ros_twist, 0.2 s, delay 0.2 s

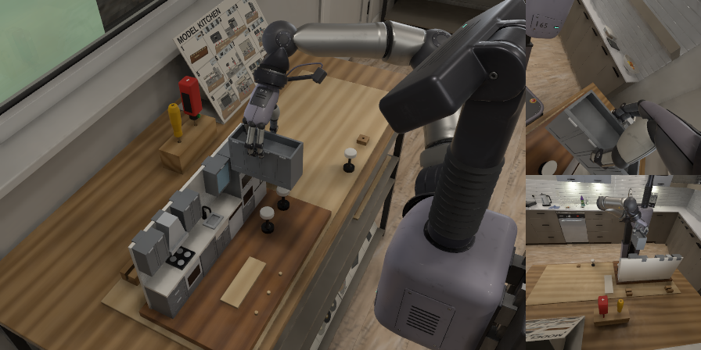R 429 -145 341, -1 0 -100, 2 100 0, 49, tips 12 7 105, 21 69 105, 5 69 105, -8 36 47. Base. Camera 42 519 993, 37 -62 -69, -88 -48 -4

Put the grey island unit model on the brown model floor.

twist: {linear: {x: 0.000, y: -0.017, z: -0.002}, angular: {x: 0.01, y: 0.00, z: 0.00}}
gripper: {position: 0.034}
thumb: {thumb_x: 0.000, thumb_y: 0.000, thumb_z: 0.000}
index: {index_x: 0.000, index_y: 0.000, index_z: 0.000}
middle: {middle_x: 0.000, middle_y: 0.000, middle_z: 0.000}
ring: {ring_x: 0.000, ring_y: 0.000, ring_z: 0.000}
cmd_vel: {linear: {x: 0.000, y: -0.006}, angular: {z: 0.00}}
